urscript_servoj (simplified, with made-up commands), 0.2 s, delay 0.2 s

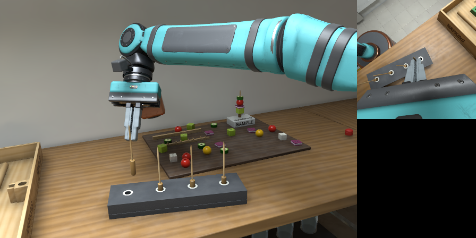R joints -45 15 76 30 106 58, 470 565 166, -54 13 -83, 16 99 4, 3. Base. Camera -182 475 419, 95 -3 -32, -4 -100 -5
servoj([-0.7910, 0.2692, 1.3216, 0.5184, 1.8466, 1.0098])
rq_move(248)
set_base([0.000, 0.000, 0.0000])

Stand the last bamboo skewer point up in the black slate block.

servoj([-0.8027, 0.2952, 1.3460, 0.5999, 1.8703, 1.0601])
rq_move(241)
set_base([0.000, 0.000, 0.0001])
